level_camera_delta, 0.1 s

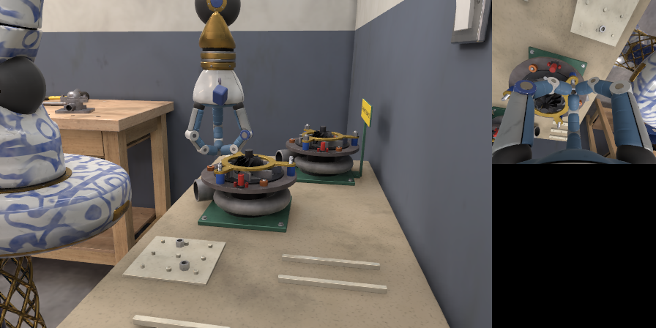R -48 174 656, -1 100 0, -91 -1 41, 8, tips 0 -13 131, 10 5 132, -10 5 132. Base. Camera 317, 0 28 96, 100 -1 0

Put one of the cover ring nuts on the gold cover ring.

R502510507500489499492t500507495i489494491m511494491 B500500500
